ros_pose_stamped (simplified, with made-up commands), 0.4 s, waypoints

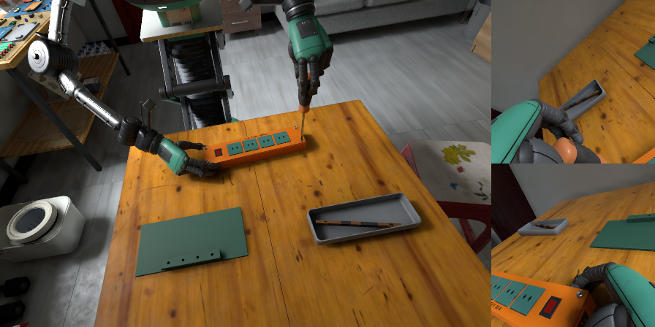R 474 31 705, -24 80 -55, 96 28 -1, 68, tips 15 8 125, 23 91 125, 6 90 125, -10 43 56, -22 42 51. L 479 292 893, 2 8 -100, -100 -5 -3, 23, tips 16 -29 124, 24 -65 125, 6 -68 126, -10 -43 56, -21 -38 54. Base. Camera 969 127 1237, -64 1 -77, 13 99 -10
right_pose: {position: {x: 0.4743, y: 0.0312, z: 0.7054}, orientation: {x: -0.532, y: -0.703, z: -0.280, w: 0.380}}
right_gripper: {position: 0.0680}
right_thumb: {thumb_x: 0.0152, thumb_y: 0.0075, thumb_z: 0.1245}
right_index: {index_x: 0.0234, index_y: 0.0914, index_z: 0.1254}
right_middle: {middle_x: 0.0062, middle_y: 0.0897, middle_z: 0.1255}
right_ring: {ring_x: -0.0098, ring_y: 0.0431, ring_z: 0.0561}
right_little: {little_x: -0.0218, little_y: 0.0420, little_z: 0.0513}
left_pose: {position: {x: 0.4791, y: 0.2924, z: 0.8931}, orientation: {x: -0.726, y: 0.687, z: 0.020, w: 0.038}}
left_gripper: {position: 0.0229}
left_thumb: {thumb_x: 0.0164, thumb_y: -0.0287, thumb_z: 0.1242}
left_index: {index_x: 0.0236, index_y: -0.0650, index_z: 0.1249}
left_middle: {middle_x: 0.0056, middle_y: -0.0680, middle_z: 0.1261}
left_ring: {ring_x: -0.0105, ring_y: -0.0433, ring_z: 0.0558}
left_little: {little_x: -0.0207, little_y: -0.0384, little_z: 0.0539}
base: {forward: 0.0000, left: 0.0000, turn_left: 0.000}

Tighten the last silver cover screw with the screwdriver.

right_pose: {position: {x: 0.4752, y: 0.0311, z: 0.7047}, orientation: {x: -0.532, y: -0.702, z: -0.278, w: 0.382}}
right_gripper: {position: 0.0531}
right_thumb: {thumb_x: 0.0182, thumb_y: 0.0364, thumb_z: 0.1205}
right_index: {index_x: 0.0228, index_y: 0.0756, index_z: 0.1253}
right_middle: {middle_x: 0.0068, middle_y: 0.0736, middle_z: 0.1234}
right_ring: {ring_x: -0.0100, ring_y: 0.0425, ring_z: 0.0557}
right_little: {little_x: -0.0210, little_y: 0.0410, little_z: 0.0521}
left_pose: {position: {x: 0.4757, y: 0.2969, z: 0.8911}, orientation: {x: -0.446, y: 0.894, z: -0.002, w: 0.038}}
left_gripper: {position: 0.0088}
left_thumb: {thumb_x: 0.0169, thumb_y: -0.0544, thumb_z: 0.1151}
left_index: {index_x: 0.0216, index_y: -0.0536, index_z: 0.1209}
left_middle: {middle_x: 0.0057, middle_y: -0.0522, middle_z: 0.1199}
left_ring: {ring_x: -0.0097, ring_y: -0.0425, ring_z: 0.0562}
left_little: {little_x: -0.0198, little_y: -0.0384, little_z: 0.0540}
base: {forward: -0.0002, left: -0.0003, turn_left: 0.000}
